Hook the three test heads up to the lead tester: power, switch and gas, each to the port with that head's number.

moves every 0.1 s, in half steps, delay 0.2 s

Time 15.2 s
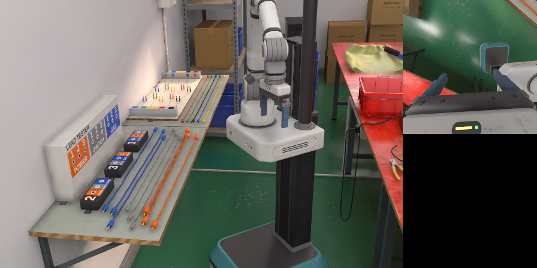C525 R552646580500600500458501591110e551554667

hold
B500500503
B500500511
B500500524
R502500500 B500500540
B500500555
R502500500 B501500569
R502500500 B501500582
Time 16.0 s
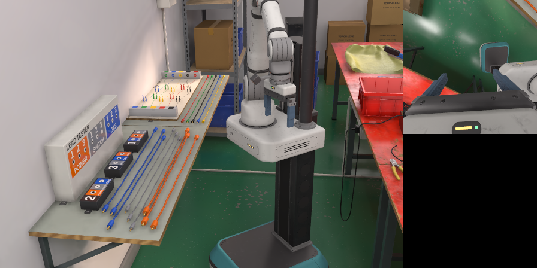C525 R558646580500600500454501589110e552554666

B501500593
R502500500 B502500603
B502501610
R500500498500498500500 B502500616
B501499620
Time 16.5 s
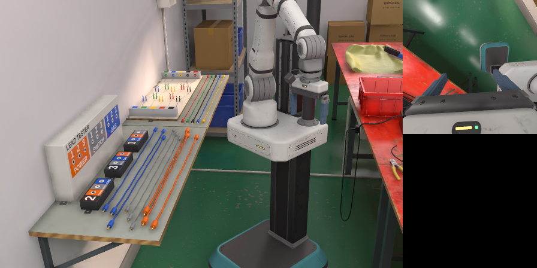C525 R583646581500600500437501577110e559554665

B502501620
B503502617
B500498606
B499499600
R499498504 B501501591
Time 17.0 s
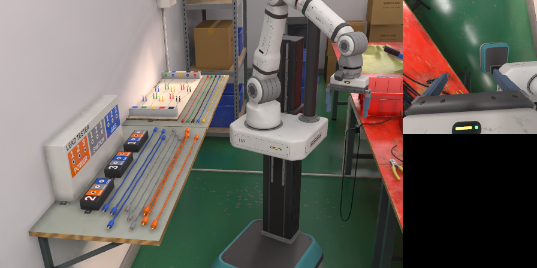C525 R616647590500600500416500555110e568554663

B499499579
B497497565
R493494509 B499500552
R501502494500502500500 B500500538
R501504492 B501498523
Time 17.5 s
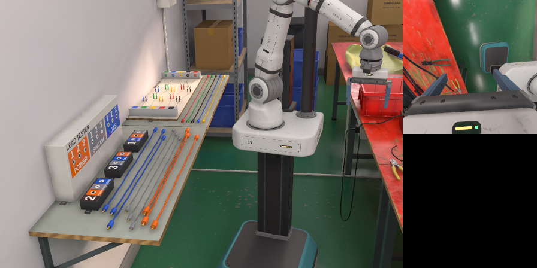C525 R636646605501600499407501536110e575554665

B507498514
R496498499 B519499510
B530499509
B539499509
B544499509
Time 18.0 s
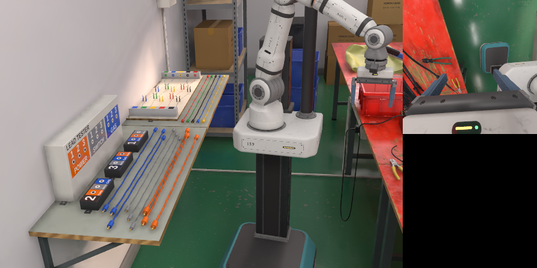C525 R639646601500600499406501533110e576554662

B545500509
B542500509
B536500509
B527500509
B515500509
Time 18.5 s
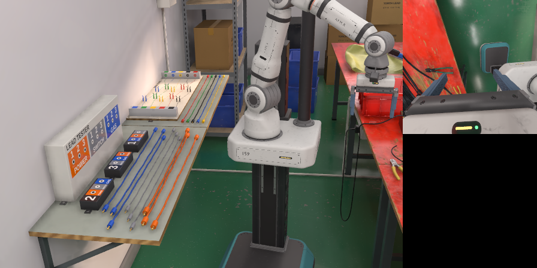C525 R631646580501600500406501533110e569554642

hold
hold
hold
hold
hold
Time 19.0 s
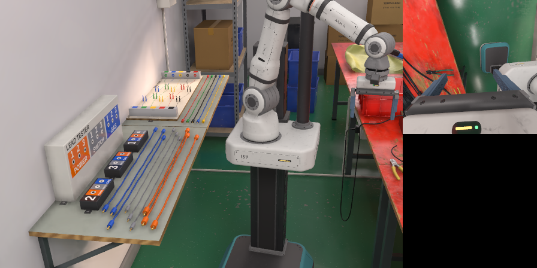C525 R630646577501600500405501532110e566554636

hold
R486498482500506500460 B500500500
R469498460498512500460
R446496435498518500460
R431494423496524501460
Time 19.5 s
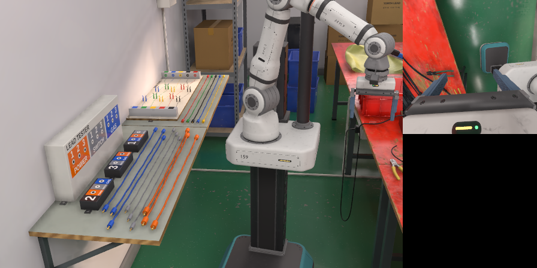C525 R628646574501600500406501535108e566554635

R420492415496526503460
R412494416496528503460
R405492421496528501460
R403492427496528501460
R398492432496526503466
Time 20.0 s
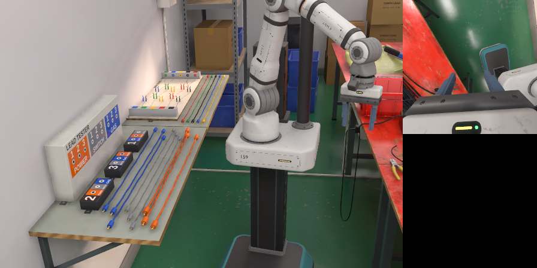C525 R609645554499600497416501554063e564555630

R395494436498526504500
R390494444498528504500
R386494449496528503500
R383492455495528505500
R382492461497528506500
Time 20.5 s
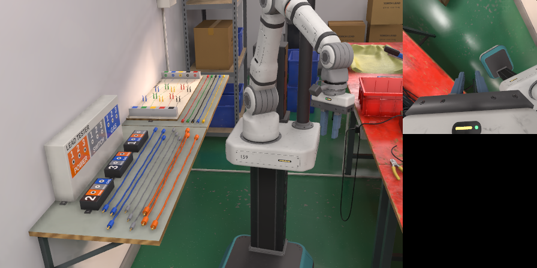C525 R583643538496600495431501573025e559555625

R379492468498528504500
R374494474498528504500
R371492481497526506500
R373494488497526506500
R372492494497528506500
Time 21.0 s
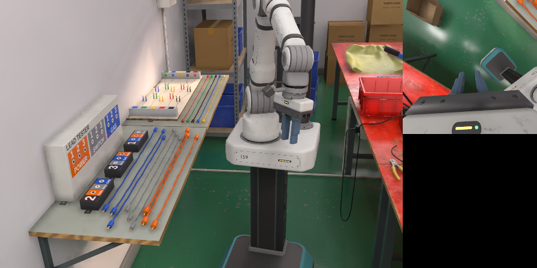C525 R551641529492600494451501587025e552556621

R369492501498528504500
R368492509499528504500
R369494515499528506500
R372492524499528506500
R371492530499528506500
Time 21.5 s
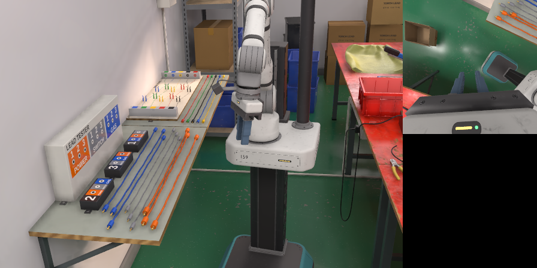C525 R518640529488599496474501596025e544557620

R372492538499528506500
R371494544499528506500
R374492552499528504500
R377492559501526504500
R381492565501526506500
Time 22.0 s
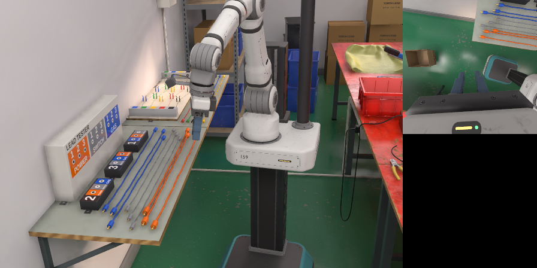C525 R485638538483599499498501600025e535558620

R384494572501528506500
R387492580501528506500
R390492585501528504500
R393492591501528504500
R399492598501528504500
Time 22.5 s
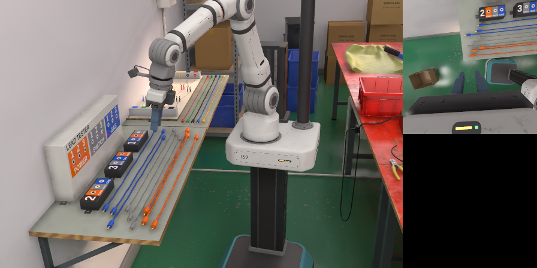C525 R455636556480598504522501598025e526558623

R404492605503528506500
R409492609503528504500
R415494614503528504500
R420492619503528504500
R428492624503528504500
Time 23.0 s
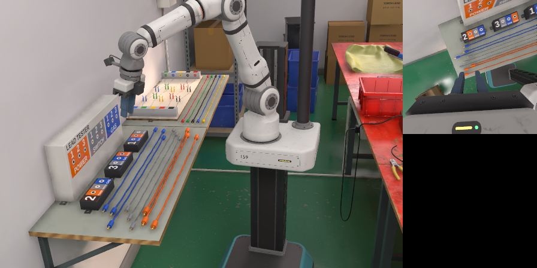C525 R430634582479597510546500589025e518559628

R433492629503528504500
R439492631503528504500
R446492636503528504500
R456492640503528504500
R462492642504528502500
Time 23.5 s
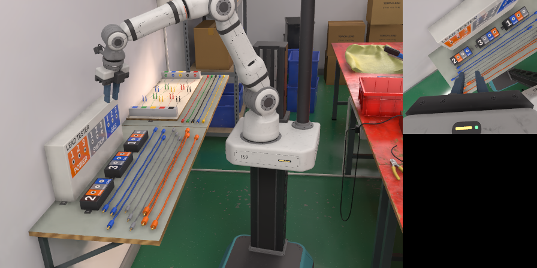C525 R412632615479596518566500575025e511561636

R469492645504528502500
R475492648506528503500
R485492649506528503500
R492492640506526503500
R496496590504518502500
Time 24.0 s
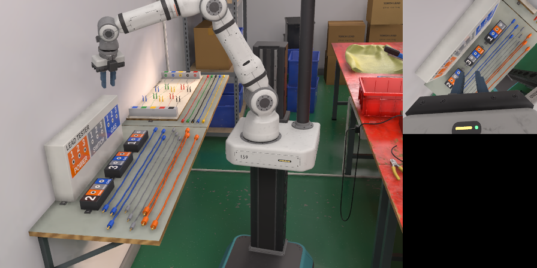C525 R404631648482595525581500558025e506562646

R500498534
hold
R501498496
hold
hold
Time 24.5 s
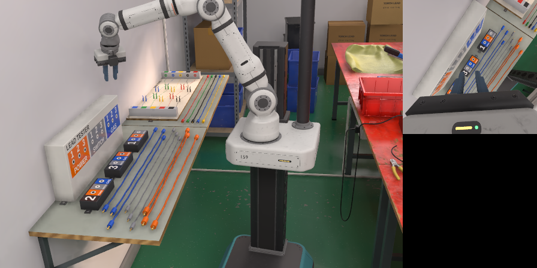C525 R403630667484594529588500547025e505562651

R504496559502512500500
R509494620502522500500
R516492657504528501500
R524492654504528501500
R533492647506528501500
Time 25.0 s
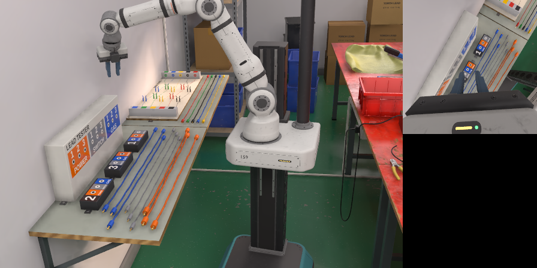C525 R404629683487594531592500538025e504562655

R541492648506528503500
R549494650504530501500
R558492647504530501500
R564492641506528501500
R573490638506528501500
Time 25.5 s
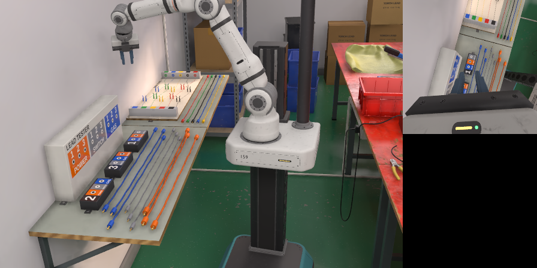C525 R415627721495593537599500514025e504564667

R581490635506528499500
R584492630506528499500
R573494604504524499500
R559494572504518501500
R532496536
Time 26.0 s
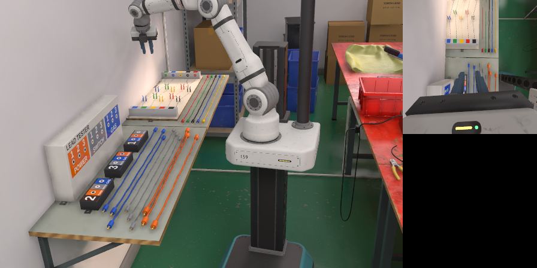C525 R434625756504591541599500489025e508565679

R511498511
R500500500500500498500
hold
hold
hold
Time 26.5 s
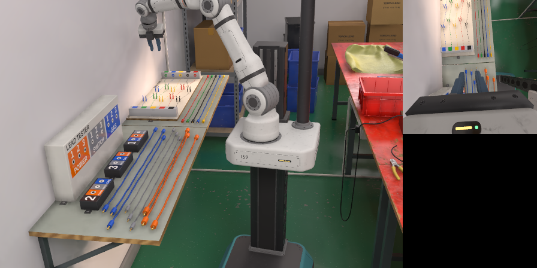C525 R440624763507591542599500484025e510565682

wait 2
R500502500
R500510500e500510500
R500520500e500520500
R500528500e500530500
R500532500e500536500
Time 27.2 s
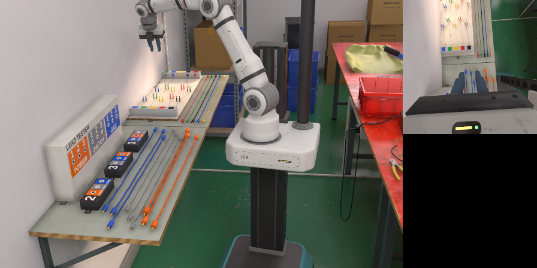C525 R440626763507591542599500484025e509566682

R500538500e500542500
R500546500e500544500
R500554500e500544500
R500552500e500544500
R500548500e500544500
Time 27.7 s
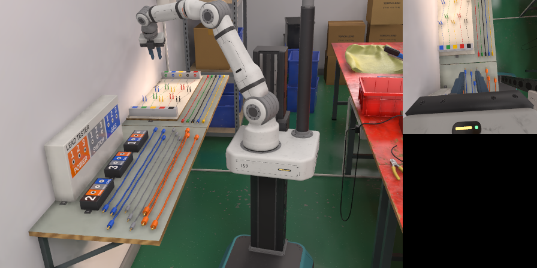C525 R440636763507591542599500484025e509575682

R500544498e500544500
R500542498e500544500
R500542500e500544500
R500544500e500544500
R500544500e500544500
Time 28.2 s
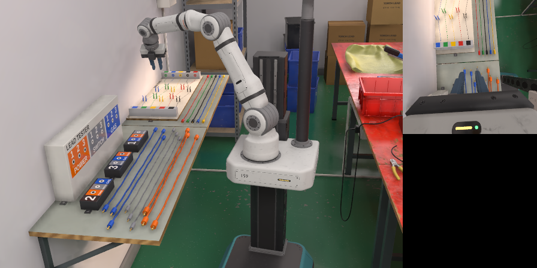C525 R440648763507591542599500484025e509586682

R500544500e500544500
R500542500e500544500
R500544500e500544500
R500542500e500544500
R500542500e500544500
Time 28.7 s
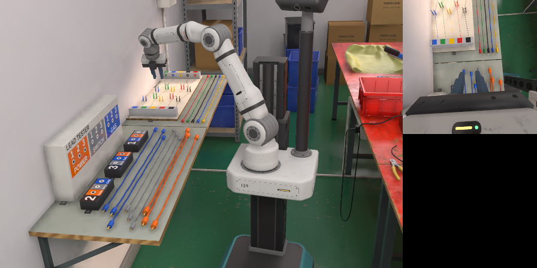C525 R440660763507591542599500484025e509598682

R500542500e500544500
R500544500e500544500
R500544498e500544500
R500546498e500544500
R500544500e500544500
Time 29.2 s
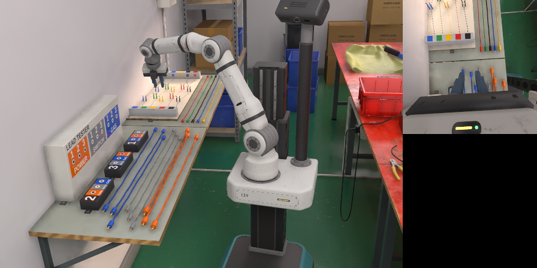C525 R440671763507591542599500484025e509609683

R500540500e500544500
R500542500e500544500
R500544500e500544500
R498546500e500544500
R500542500e500544500
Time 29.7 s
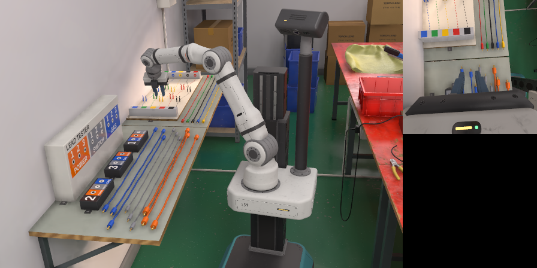C525 R440682763507591542599500484025e509620682

R500542500e500544500
R500542500e500544500
R500544500e500544500
R500544500e500544500
R500542500e500544500
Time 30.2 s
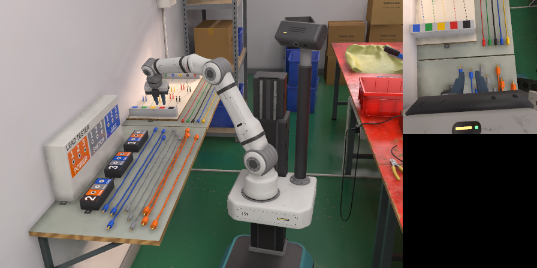C525 R440693763507591542599500484025e509631682

R500542500e500544500
R500542498e500544500
R500540498e500544500
R500534500e500544500
R500526500e500536500
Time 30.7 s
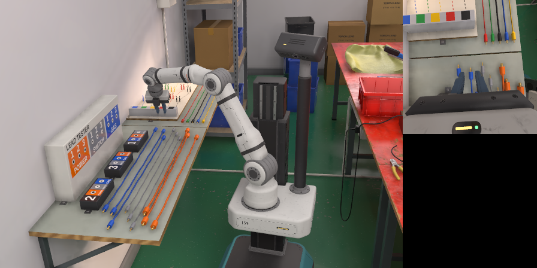C525 R440704763507591541599500484025e509643682

R500518500e500524500
hold
R500504500
hold
hold
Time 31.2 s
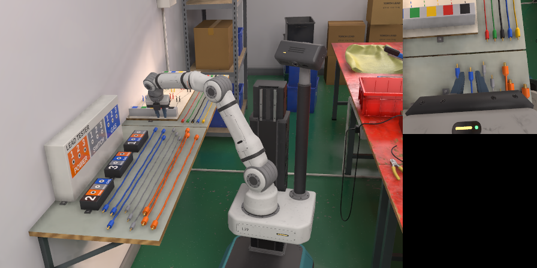C525 R440709763507591542599500484025e509650682

hold
R501526496500502500500
R499552490
R498578488500502502500
R499588490502504502500
R501578494
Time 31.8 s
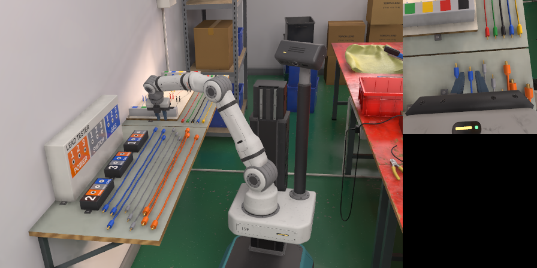C525 R440714762508591541598500483025e509650682

R499556496
R500526498
hold
R500506498498500500500
hold
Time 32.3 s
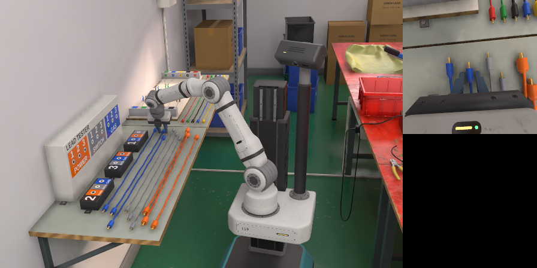C525 R440730760507590542598501481025e507651683

hold
R500506498498500500475
hold
hold
hold
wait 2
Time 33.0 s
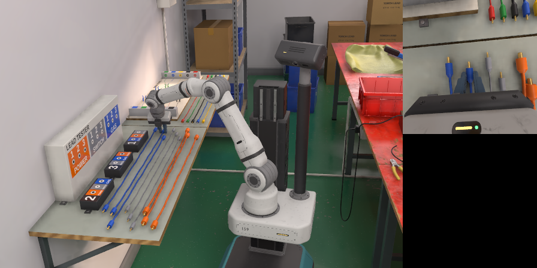C525 R440730760507591542598501481015e507651683

hold
R498502502500500500500
R498496502
R496476498502500500500
R499452494502498500500
R501418490500488500500
R504396486500474500500
R505384480500456500500
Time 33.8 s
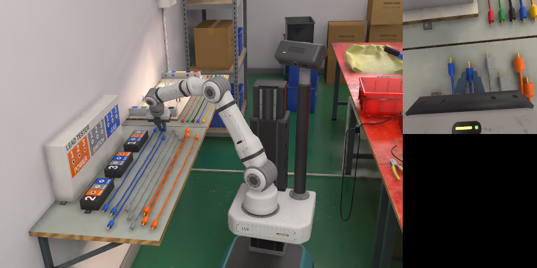C525 R439725760507590543598501481014e508651682

R501386474500440500500
R494400469500432500500
R485414464500432500500
R473434458500432500500
R465446455500430500500
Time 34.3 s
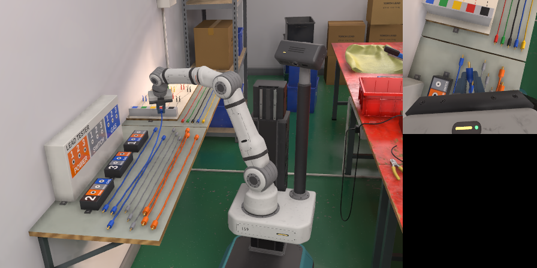C525 R440698754490590542598501522014e520644674

R460458452500430500500
R454468450500430498500
R444476446500430498500
R435482443498430500500
R421494441498434500500
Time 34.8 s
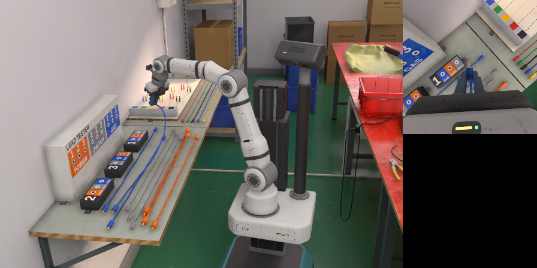C525 R431685743468590529567500574014e524642671

R413508442500440500500
R409532452500460500500
R419550469500482500500
R439554486
R462544497
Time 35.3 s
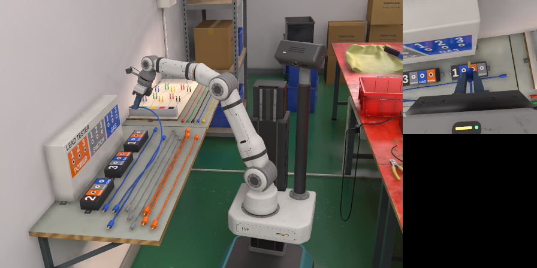C525 R411685729458590509521500598014e513646675

R483524504500500502500
hold
R502500500
hold
hold
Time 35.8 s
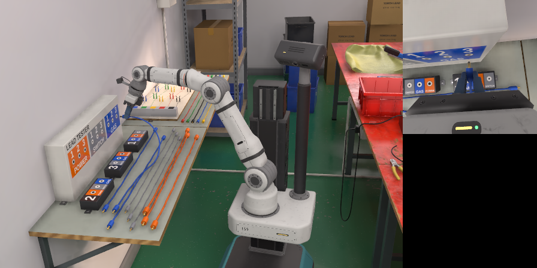C525 R402694727458590508519500598014e507650676

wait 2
R494500503500498500500
R487500506500498498500
R483500506
R483500504
R486498502
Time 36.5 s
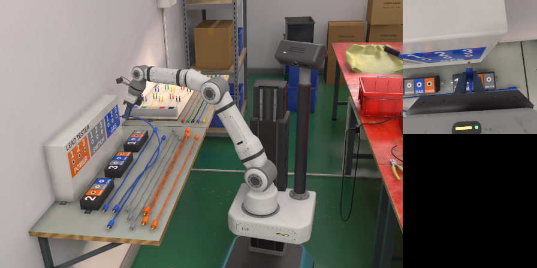C525 R401694728458590508518500598014e506650677

R486500502
R488498502500500502500
R488500502
R485502504502500502500
R479502505502500502500
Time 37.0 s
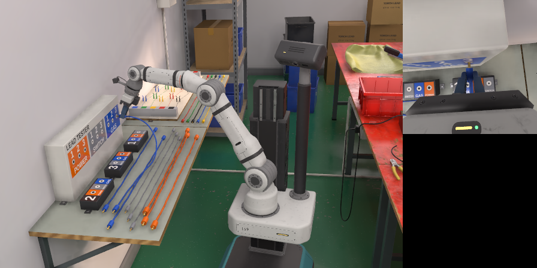C525 R397694729458590508518500598014e502653679

R475502505501500504500
R473502505
R469502506501500506500
R467504506
hold
